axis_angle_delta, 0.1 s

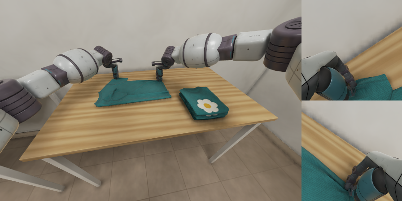R 962 -213 820, 1 -1 -100, 100 -2 1, 0, tips 21 60 149, 35 65 154, 6 63 152. L 1058 137 821, 3 0 -100, -100 1 -3, 0, tips 21 -57 150, 29 -72 155, 6 -62 151. Base. Head -10 42. Camera 257 -14 1246, 73 -13 -67, -17 -98 0

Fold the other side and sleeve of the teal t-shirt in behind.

right position: 0.0 0.0 -0.2; rotation: -0.55 0.83 0.05 0.1; thumb: 0.4 2.0 -1.0; index: -0.6 -1.8 -0.8; middle: 0.1 -0.5 -0.2
left position: 0.1 0.0 -0.2; rotation: 0.35 0.91 0.20 0.1; thumb: 0.4 -2.3 -1.1; index: 0.0 2.4 -1.0; middle: 0.0 0.4 -0.2
base: 0.0 0.0 0.0
